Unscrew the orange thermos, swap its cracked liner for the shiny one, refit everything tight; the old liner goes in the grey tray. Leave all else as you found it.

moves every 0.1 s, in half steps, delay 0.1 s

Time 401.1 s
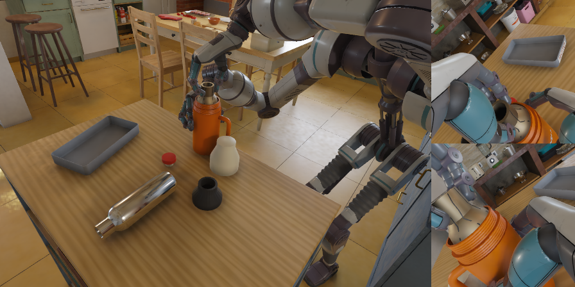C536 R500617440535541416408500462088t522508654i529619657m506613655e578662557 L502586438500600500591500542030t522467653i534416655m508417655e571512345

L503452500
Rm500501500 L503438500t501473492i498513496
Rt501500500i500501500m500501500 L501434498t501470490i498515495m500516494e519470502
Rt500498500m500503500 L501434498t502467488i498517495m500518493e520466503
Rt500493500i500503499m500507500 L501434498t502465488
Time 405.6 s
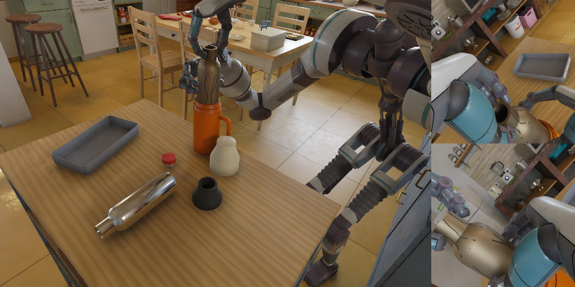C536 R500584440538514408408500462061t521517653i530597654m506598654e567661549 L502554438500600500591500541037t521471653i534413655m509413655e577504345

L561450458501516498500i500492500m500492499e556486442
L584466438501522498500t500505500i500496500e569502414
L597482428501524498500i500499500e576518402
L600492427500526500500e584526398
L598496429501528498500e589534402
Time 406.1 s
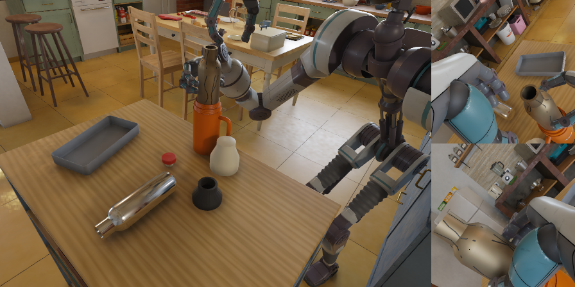C536 R500584440538514408408500462061t521517653i530597654m506598654e567661549 L521545424499600500597501526055t521480653i534404655m509404654e596505323

L600494430500526497500e594538405
Rt504538491 L601492429500526497500e599542412
L602492427501526496500e604548418
R501496498 L601494426501526496500e610552423
R501480498 L600494427501526498500e614556431
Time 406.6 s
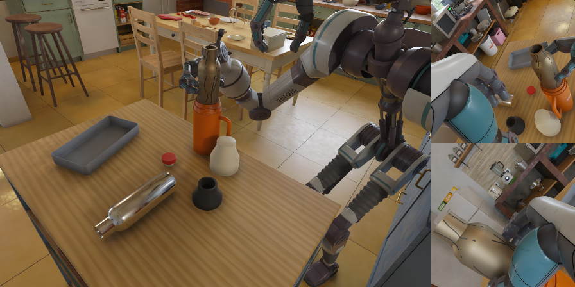C536 R500584440538514408408500462061t521517653i530597654m506598654e566661549 L545543407499600500600501504055t521480653i534404655m509404654e617513304

R500460500 L597492430501526498500e616558439
R500440500 L583494440501522496500e598550456
R500424500 L561496456501516496500e574538471
R494416501502500501500 L532498477500510497500
R484422501506502499500e424442501
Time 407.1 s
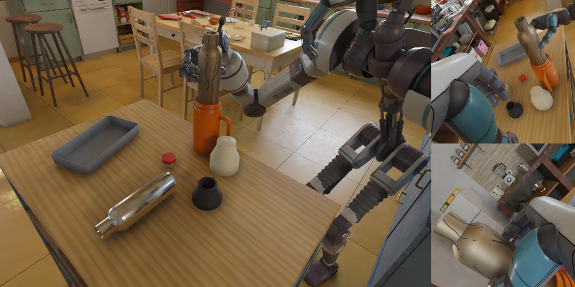C536 R500572439538514408408500462061t521517653i530597654m506598654e557655549 L568541391499600500599501483055t521480653i534404655m509404654e644527290

R450444497520508500500e412416514
R415466494537514500500e401386526
R398482493544518501500e404374521
R399490492547518500500e412388497
R400502490549520502500e420400477
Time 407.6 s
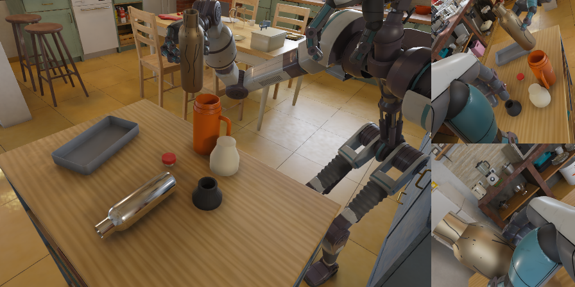C536 R484560439530535411405508470061t521517653i530597654m506598654e534631553 L569542390500600500598500482055t521480653i534404655m509404654e645528290

R398514489552522501500e427404470
R398532489552522501500
R401544488553522502500t505537492i499475495
R408554486553520502500
R414558485552520501500
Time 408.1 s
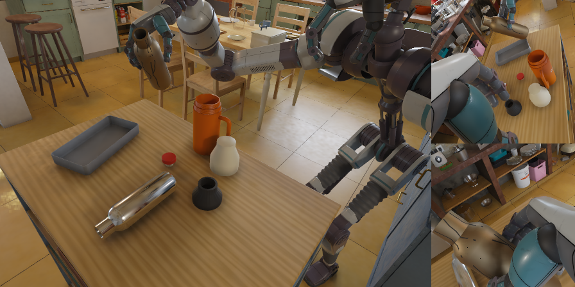C536 R454568437515574435402517496061t522517653i529597654m506598654e513604542 L569542390500600500598500482055t521480653i534404655m509404654e645528290

R415566486550520503500
R416570485548520503500
R419574484546518502500
R424578485546516502500t502538491
R428584486543516502500
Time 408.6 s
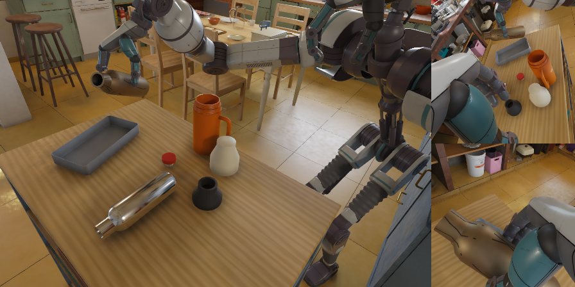C536 R431587435508595470403514520060t523517653i529597654m505598654e505594526 L569542390500600500598500482055t521480653i534404655m509404654e645528290

R432590484540516503500
R435592486540514503500e486488432
R435592486538512503500t501538491e488488429
R446580489532510504500e492494434
R458562489526508502500
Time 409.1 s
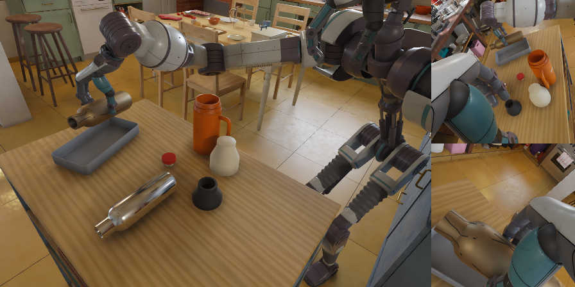C536 R415608434506600501406505535060t523517653i529597654m505598654e502591511 L569542390500600500598500482055t521480653i534404655m509404654e645527290

R478538493516506502500
hold
hold
Rt500537491
hold
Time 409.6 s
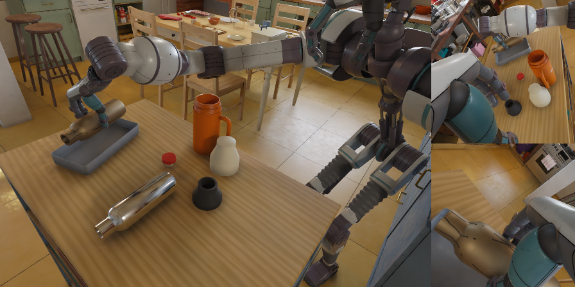C536 R409616433506599513408500540060t523517653i529597654m505598654e501591503 L569542390500600500598500482055t521480653i534404655m509404654e645527290

hold
R500502497
R500502497
hold
hold
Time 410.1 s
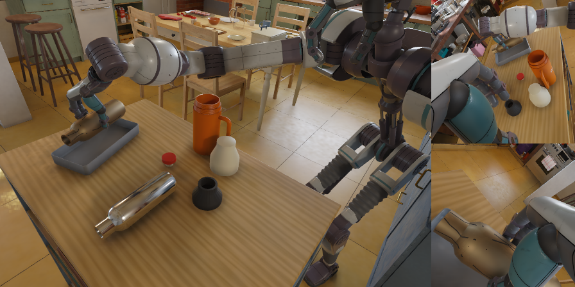C536 R409617433505599513408500539061t522516653i529597654m505598654e501591502 L569542390500600500598500482055t521480653i534404655m509404654e646528290

R497510498
R494524498
R494540498
R496548499
R498552499
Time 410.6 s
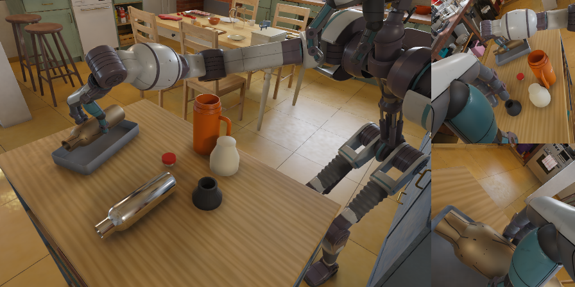C536 R408623433506599513408500539061t522516653i529597654m505598654e502593502 L569542390500600500598500482055t521480653i534404655m509404654e646527290

R500548500
R500536500e504514505
R500522500e502506504
R500512500e502504501
R501508498e502504501
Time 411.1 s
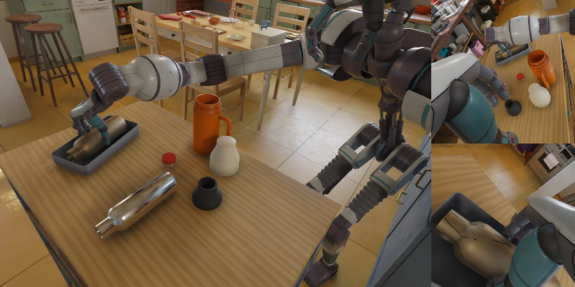C536 R407633433505599513408500539061t522516653i529597654m505598654e503598502 L569542390500600500598500482055t521480653i534404655m509404654e645528290

Re502504501
R500510500
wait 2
Rt500529495i501481497m501491498
R500508500t500510499i500494499m500497499
Rt500499500i499500500m499500500
Ri499501500m500501500
hold
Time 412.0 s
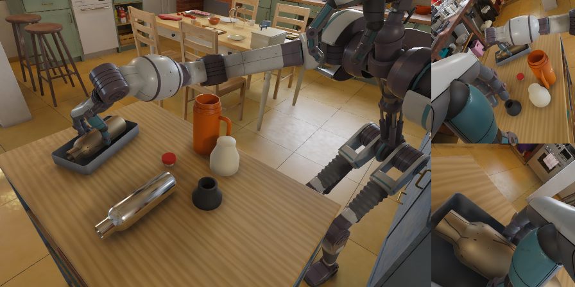C536 R407633433505599513408500539064t521514653i528598654m505599654e503598502 L569542390500600500598500482055t521480653i534404655m509404654e645528290

R502500501t500501500i500501500m500501500
R502482501t500498500i500503500m500503500
R500460500t500494500i501507500m500507500
R500434500t500492500i501510500m501509500
R504418495t500499500i501503500m501502500
